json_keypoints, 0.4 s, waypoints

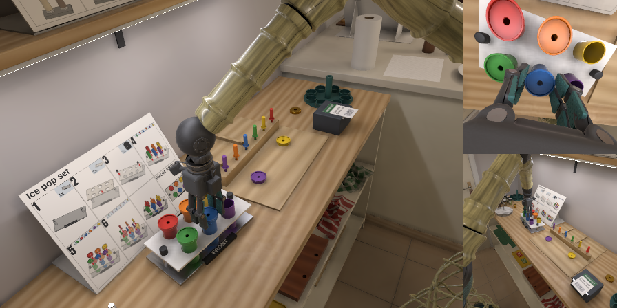R 798 121 978, 1 0 -100, -40 -92 -1, 51. Base. Camera 492 711 1616, 29 -76 -58, -95 -30 -8
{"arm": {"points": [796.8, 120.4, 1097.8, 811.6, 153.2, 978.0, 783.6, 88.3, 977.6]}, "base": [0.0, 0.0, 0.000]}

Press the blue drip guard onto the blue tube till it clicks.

{"arm": {"points": [797.2, 120.3, 1088.8, 810.1, 148.5, 969.0, 786.0, 92.8, 968.6]}}
